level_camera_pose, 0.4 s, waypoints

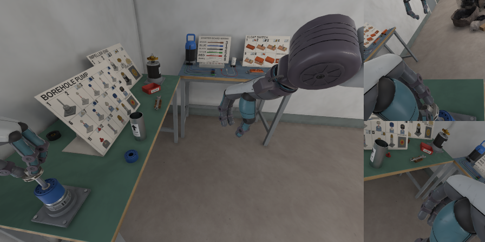R 153 281 352, -1 100 0, -35 0 93, 34, tips 21 31 153, 34 85 155, 9 85 154. L -368 303 221, 7 100 0, -88 6 -48, 8, tips 22 -43 153, 34 -71 155, 9 -71 154. Base. Camera 493, 0 60 80, 100 0 0
R538570338499600500465500593034t500500500i500500500m500500500 L408576305507600500412506452008t500500500i500500500m500500500 B500500500

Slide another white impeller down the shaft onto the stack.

L408578305507600501412506452000t502495499i499505499m500501500
